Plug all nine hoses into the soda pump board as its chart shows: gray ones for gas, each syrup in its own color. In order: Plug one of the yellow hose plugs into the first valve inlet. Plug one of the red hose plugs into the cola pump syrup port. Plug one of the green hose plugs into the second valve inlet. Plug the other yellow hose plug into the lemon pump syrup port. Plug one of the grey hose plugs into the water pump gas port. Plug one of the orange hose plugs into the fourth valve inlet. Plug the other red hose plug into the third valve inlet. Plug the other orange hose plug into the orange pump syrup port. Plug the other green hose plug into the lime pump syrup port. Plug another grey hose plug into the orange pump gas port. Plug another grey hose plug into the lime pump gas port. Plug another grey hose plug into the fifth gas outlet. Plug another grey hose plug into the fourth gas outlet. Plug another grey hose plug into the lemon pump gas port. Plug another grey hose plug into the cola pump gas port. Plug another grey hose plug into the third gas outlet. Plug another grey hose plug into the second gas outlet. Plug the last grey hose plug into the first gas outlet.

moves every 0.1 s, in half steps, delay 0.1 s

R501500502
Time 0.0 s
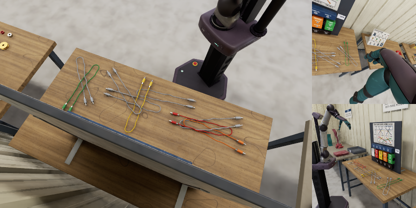C568 R484583435500600500416500446096t515488623i521606624m504606625r487607622l472604602e579578441

Rm500498500
Ri498500500m500481499r500489501l500498501
Ri496500500m500456485r500458494l502476507
Ri495500500m502444462r502436467l506446496
Ri496500500m502457456r503447447l507438468
Rm502480467r502475452l504460454
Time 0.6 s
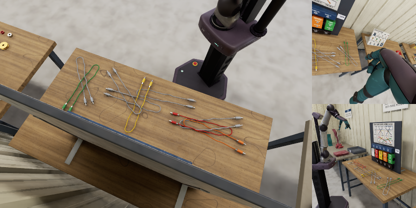C568 R484583435500600500416500446077t515488623i517605624m505554601r488552605l475565607e579578441

Rl502486464
Rm500498493r500500493
Rm500500495r500500498l501500497
Rl501500498 B501499504
Rr500500499l501500498 B504497514
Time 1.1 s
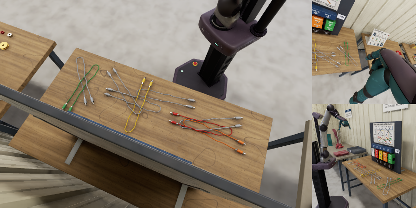C568 R484583435500600500416500446071t515488623i515605624m506543575r490540567l479538563e579578441

B509494527
Rl500500498 B514492540
B518490552
B521488562
Rl500501499 B523486569
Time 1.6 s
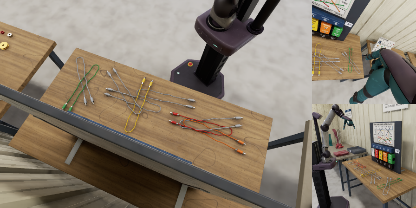C568 R480583419500600500424500435072t515488623i515605624m506544574r490540566l479538561e574578438

B525485574
R501498502 B526485576
B526486576
B525486573
B523487567
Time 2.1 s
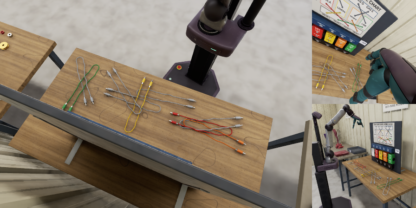C568 R479583385500600500445500417072t515488623i515605624m506544574r490540566l478539560e565578429

B519489558
B516491548
B512492537
B507495523
B503498510
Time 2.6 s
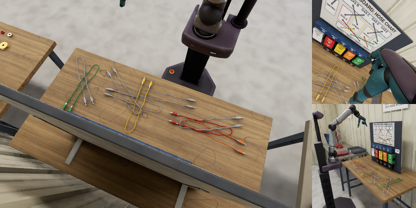C568 R484583362500600500461500408072t515488623i515605624m506544574r490540566l478539560e559578421

hold
hold
hold
hold
R500526504499492498500t500511501i500484500
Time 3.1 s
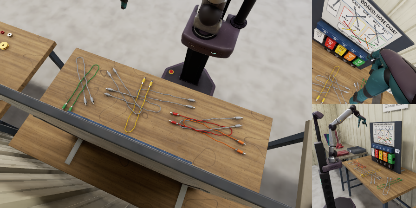C568 R484583361500600500462500408072t515488623i515605624m506544574r490540566l478539560e559578420

R501554506497484495500i500483499
R501588506497474492500t500513501i500485496
R500606507496468490500t500510497i500486483
R500622507498464489500t500511491i501488485
R501630506498462489500t501513483i501490488
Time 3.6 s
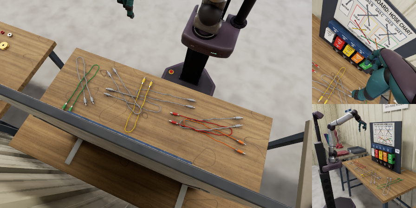C568 R485599362505600499477500403043t515504623i515580615m506544574r490540566l478539560e560578423

R501634506498462489500t500510485i501491497
R501636506499462487500t501511490i501494499
R503634508499460487500t501511496i501495500
R503634508501460487500t501510499i500496500
R503634508501460487500t500499499i500498499
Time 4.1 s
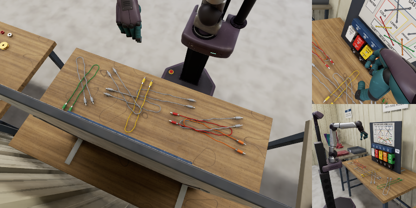C568 R485629363515599501508500400020t517522607i517570608m506544574r490540566l478539560e556578419

R501634506503460489500t500500499i501495498m500500498r500501498l501500498
R501636506503460489500t500499500i500498500m500500501r500501500l501500500e439530432
R501634506503460489500i500499501m500500501
R503636508504462488500t501504500r500500501l500500501
R503634508504462488500t500502499i500498499
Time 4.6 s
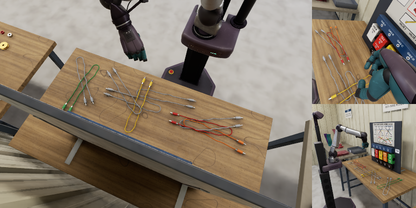C568 R486660365522597509538500408016t517523606i517566608m506543574r490541566l479539560e544584405

R503634508505460490500t500506498i501493497m500500497r500500497l500500498
R503634508506460491500t500501500i500498500m500501500r500500499l500500499e431562435
R504634507508460490500t500504499i500497499m500500498r500500498l500500498
R504634507508460490500t500499502i499504502m500500502r500500502l500500501
R504634507509460492500t500499501
